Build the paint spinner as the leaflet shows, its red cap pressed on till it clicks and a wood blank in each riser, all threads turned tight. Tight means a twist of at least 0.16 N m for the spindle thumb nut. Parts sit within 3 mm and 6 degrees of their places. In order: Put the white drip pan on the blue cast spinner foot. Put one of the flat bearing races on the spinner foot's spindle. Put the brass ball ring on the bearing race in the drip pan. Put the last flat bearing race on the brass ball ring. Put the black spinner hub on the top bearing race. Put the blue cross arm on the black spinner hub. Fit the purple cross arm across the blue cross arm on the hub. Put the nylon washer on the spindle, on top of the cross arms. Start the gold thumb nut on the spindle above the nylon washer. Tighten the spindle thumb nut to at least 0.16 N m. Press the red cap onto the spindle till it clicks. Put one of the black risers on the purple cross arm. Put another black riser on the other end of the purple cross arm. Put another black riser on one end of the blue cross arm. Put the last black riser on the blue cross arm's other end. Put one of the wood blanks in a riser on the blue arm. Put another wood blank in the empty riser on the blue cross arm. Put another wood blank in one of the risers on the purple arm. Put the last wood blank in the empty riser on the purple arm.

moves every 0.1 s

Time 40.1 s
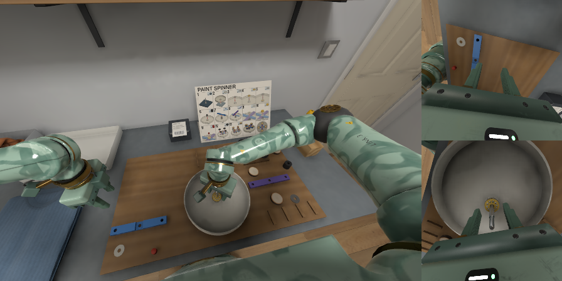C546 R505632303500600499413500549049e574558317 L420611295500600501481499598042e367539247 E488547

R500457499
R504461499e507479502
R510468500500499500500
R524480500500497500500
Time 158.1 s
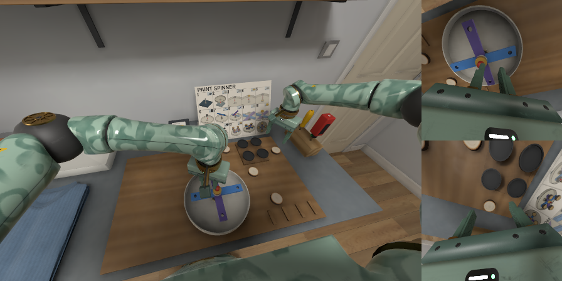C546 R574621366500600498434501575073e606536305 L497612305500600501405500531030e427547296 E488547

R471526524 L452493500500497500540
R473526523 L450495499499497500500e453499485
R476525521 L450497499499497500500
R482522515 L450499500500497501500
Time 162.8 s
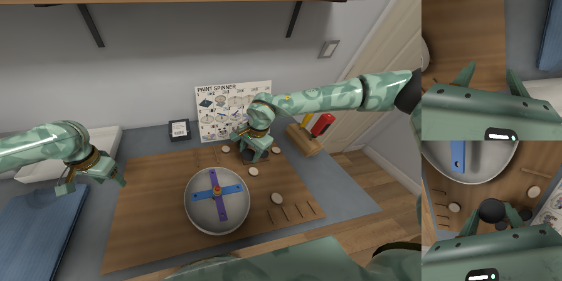C546 R536614332500600499441501581055e599531309 L417612307500600501401500515070e369545252 E488547

R475498453
R475498454499502500500
R476500454499503500500
R475501454500503501500
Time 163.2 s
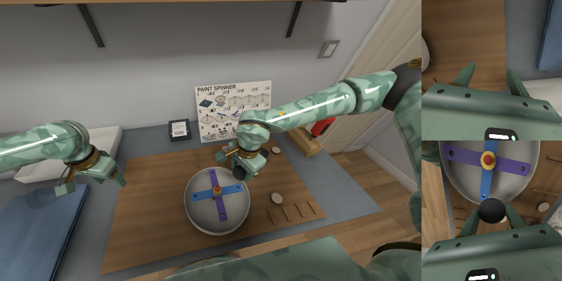C546 R524613311500600499444501583055e593531312 L417611307500600501401500515070e369545252 E488547

R475502454500502501500
R476503454499502500500
R476504456499502500500
R478505459499502501500
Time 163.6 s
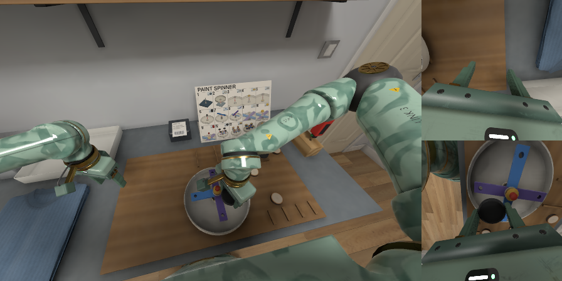C546 R513615291500600499447501585055e579535318 L417612307500600501401500515070e369545252 E488547

R483506469500502501500
R489507480
R495504489
hold
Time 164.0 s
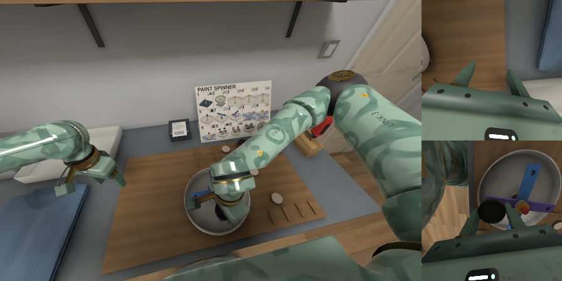C546 R509617284500600499448501586055e569539320 L417612307500600501401500515070e369545252 E488547

hold
R500500500
hold
R500502500
R500504500
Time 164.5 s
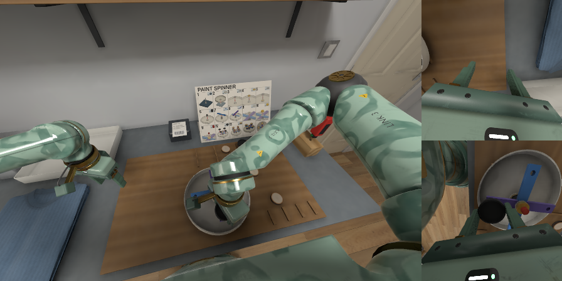C546 R509617284500600499448501586055e569540320 L417612307500600501401500515070e369545252 E488547

R500505500500500501500
R500506500
R500506500
R500505499
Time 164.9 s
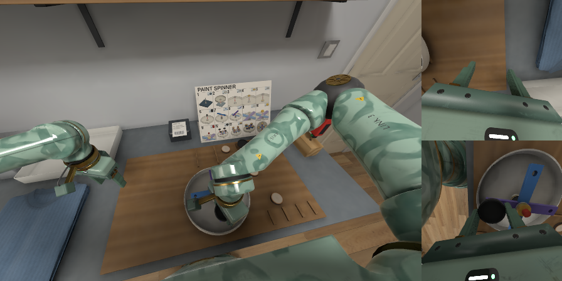C546 R509620284499600499448501586055e569541320 L417612307500600501401500515070e369545252 E488547

R500504499
R500505500
R500505500
R500505500
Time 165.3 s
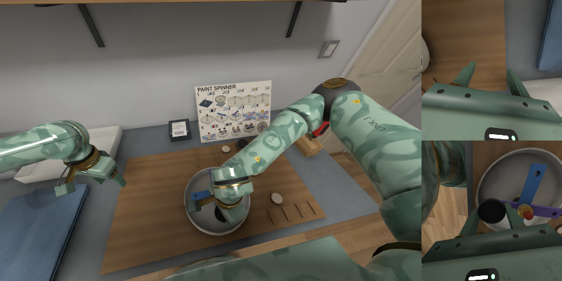C546 R509622284499600498448501585055e569543320 L417612307500600501401500515070e369545252 E488547

R500505500
R500505500
hold
hold
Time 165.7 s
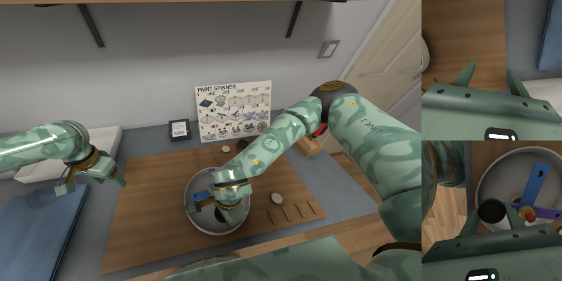C546 R509624284499600498448501586055e568544320 L417612307500600501401500515070e369545252 E488547

R500500500
hold
R500500500500500500515
hold
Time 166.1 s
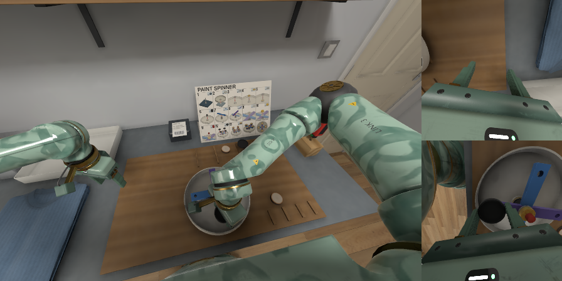C546 R509625284499600498448501586070e568544320 L417612307500600501401500515070e369545252 E488547

hold
hold
R501489499
R502479501
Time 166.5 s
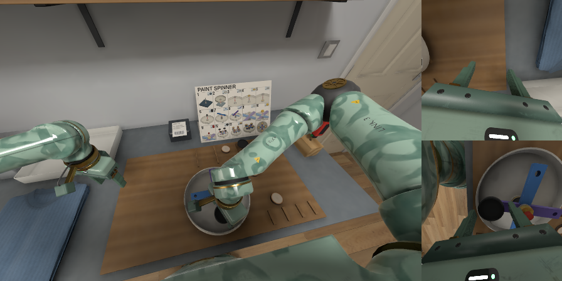C546 R509621284499600498448501585070e569543320 L417612307500600501401500515070e369545252 E488547

R505478510500498500500
R508481521500496500500
R513487534500495500500
R516493543500493500503
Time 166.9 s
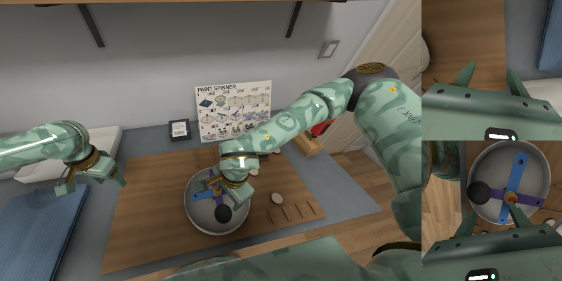C546 R514614296498600499443500582070e578535318 L417612307500600501401500515070e369545252 E488547

R518499546500492499500
R518502547500492499500
R517504547500492500500
R517505547500492500500
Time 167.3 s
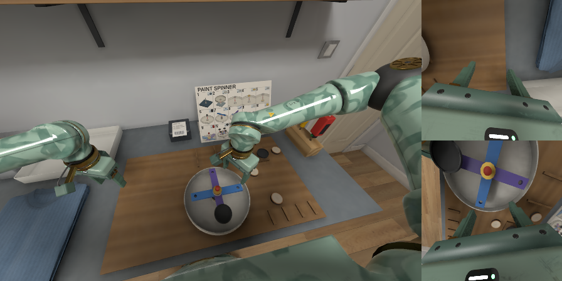C546 R522616317499600498433501574073e589532315 L417612307500600501401500515070e369545252 E488547

R518507546501492500500
R517509546501492500500
R517510546501493499500
R517511545501493499500
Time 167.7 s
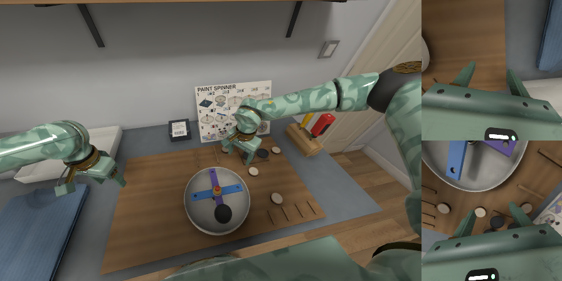C546 R530620338500600498425501566073e591533314 L417611307500600501401500515070e369545252 E488547

R517512545501492500500
R517513545501492500500
R516514545500492500500
R515516544500492500500
